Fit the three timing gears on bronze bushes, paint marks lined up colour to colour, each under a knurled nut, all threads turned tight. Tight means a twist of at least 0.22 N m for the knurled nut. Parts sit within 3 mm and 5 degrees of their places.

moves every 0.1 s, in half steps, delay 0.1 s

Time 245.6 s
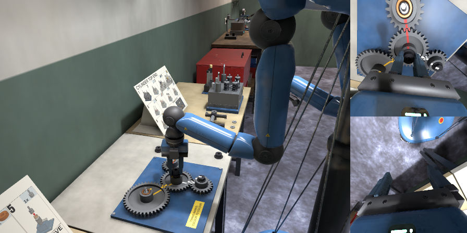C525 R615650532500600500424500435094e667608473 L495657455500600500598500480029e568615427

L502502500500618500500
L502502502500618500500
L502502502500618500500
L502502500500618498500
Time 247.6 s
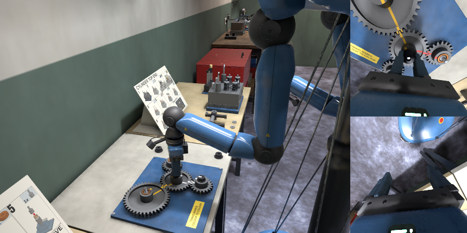C525 R615650532500600500424500435094e667608473 L495657455500600500498500600029e568615427

L502500500500522500500
hold
L500498500500492500500
L500498500500450500500
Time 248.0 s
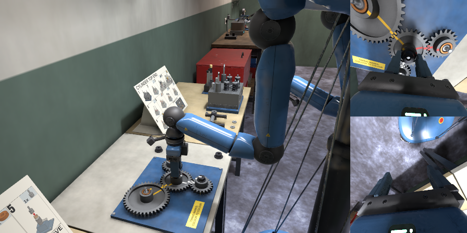C525 R615650532500600500424500435094e667608473 L496657455500600500516500599040e568615427

L498498500500406500500
L500498500500388500500
L500498500500384500500
L500500500498382500500
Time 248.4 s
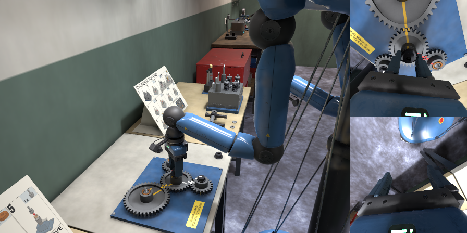C525 R615650532500600500424500435094e667608473 L495657455500600500440500580040e568615427

L500500500498382500500
L500500500500384500500
L500500500500384500500
L500500500500384500500
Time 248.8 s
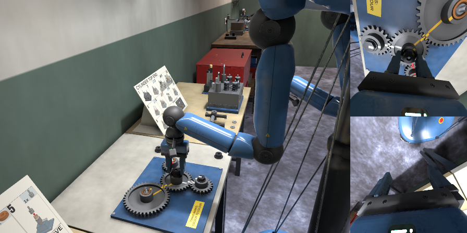C525 R615650532500600500424500435094e667608473 L495657455500600500401500514040e568615427

L500498500500384500500
L500498500500382500500
L500500500500382500500
L500500500500384500500
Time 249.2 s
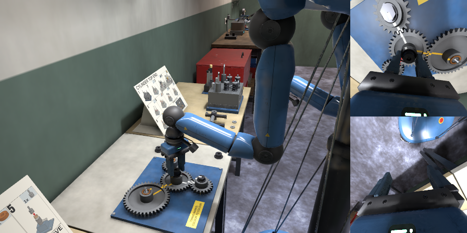C525 R615650532500600500424500435094e667608473 L495657455500600500436500423040e568615427

L500500500500384500500
L500500500500384500500
L500500500500384500500
L500500500500384500500
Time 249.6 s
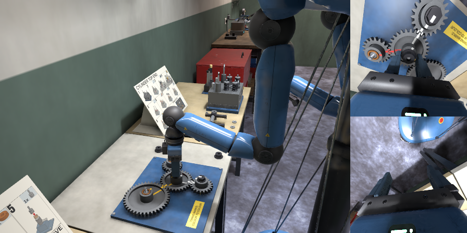C525 R615650532500600500424500435094e667608473 L495657455500600500509500400040e568615427

L500500500500384500500
L500498500500382500500
L500498500500382500500
L500500500500384500500
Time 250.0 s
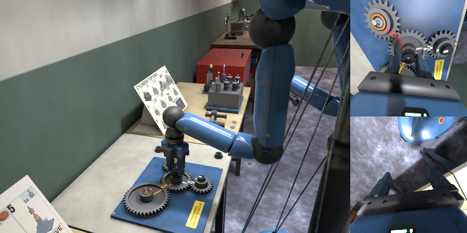C525 R615650532500600500424500435094e667608473 L495657455500600500584500446040e568615427

L500500500500384500500
L500500500498384500500
L500500500498384500500
L500500500500384500500
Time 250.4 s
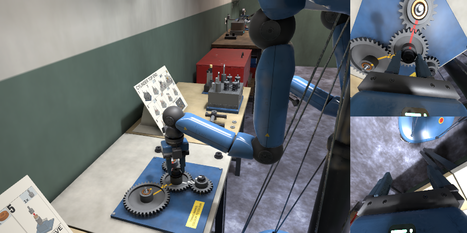C525 R615650532500600500424500435094e667608473 L495657455500600500595500532040e568615427

L500500500500392500479
L502498500500434500500
L500498500500478502500
L500500500
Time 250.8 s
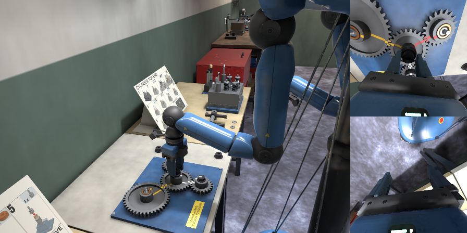C525 R615650532500600500424500435094e667608473 L495657455500600500558500582029e568615427

L502500500500500500500
hold
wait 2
L502500500500550500500
L502500500500600500500
